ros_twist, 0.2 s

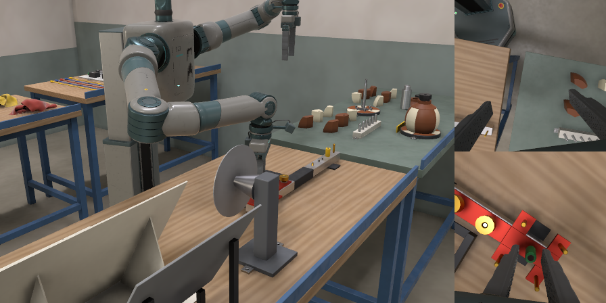R 514 -350 70, -1 0 -100, 11 -99 0, 38. L 447 376 370, 0 0 -100, 0 100 0, 128. Base. Camera 830 -1605 648, -30 89 -33, 95 31 -1

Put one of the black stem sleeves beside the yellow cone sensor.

right_twist: {linear: {x: 0.000, y: -0.001, z: 0.080}, angular: {x: 0.00, y: 0.00, z: 0.00}}
right_gripper: {position: 0.038}
left_twist: {linear: {x: 0.000, y: 0.000, z: 0.000}, angular: {x: 0.00, y: 0.00, z: 0.00}}
left_gripper: {position: 0.128}
cmd_vel: {linear: {x: 0.000, y: 0.000}, angular: {z: 0.00}}
